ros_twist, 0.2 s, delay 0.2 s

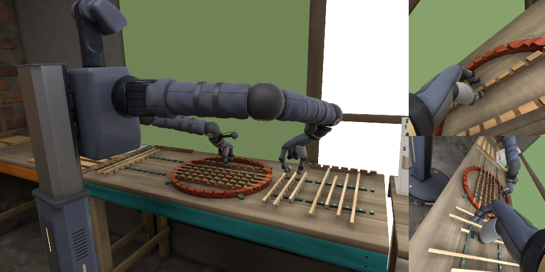R 449 -499 915, 0 0 -100, 0 100 0, 24, tips 15 27 124, 23 67 126, 6 67 126, -10 40 66, -21 39 59. L 640 -88 805, 4 -3 -100, -98 -17 -3, 9, tips 15 -35 124, 24 -58 125, 6 -58 125, -9 -40 60, -21 -38 54. Base. Camera -452 -877 1269, 74 63 -23, 64 -77 -4

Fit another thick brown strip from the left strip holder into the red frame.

right_twist: {linear: {x: 0.000, y: 0.000, z: 0.000}, angular: {x: 0.00, y: 0.00, z: 0.00}}
right_gripper: {position: 0.025}
right_thumb: {thumb_x: 0.000, thumb_y: 0.000, thumb_z: 0.000}
right_index: {index_x: 0.000, index_y: 0.000, index_z: 0.000}
right_middle: {middle_x: 0.000, middle_y: 0.000, middle_z: 0.000}
right_ring: {ring_x: 0.000, ring_y: 0.000, ring_z: 0.000}
right_little: {little_x: 0.000, little_y: 0.000, little_z: 0.000}
left_twist: {linear: {x: -0.005, y: -0.001, z: 0.022}, angular: {x: 0.00, y: 0.00, z: 0.00}}
left_gripper: {position: 0.023}
left_thumb: {thumb_x: 0.000, thumb_y: 0.023, thumb_z: 0.000}
left_index: {index_x: 0.000, index_y: -0.023, index_z: 0.000}
left_middle: {middle_x: 0.000, middle_y: -0.018, middle_z: 0.000}
left_ring: {ring_x: 0.001, ring_y: 0.000, ring_z: 0.005}
left_little: {little_x: -0.003, little_y: 0.001, little_z: 0.010}
cmd_vel: {linear: {x: 0.000, y: 0.000}, angular: {z: 0.00}}
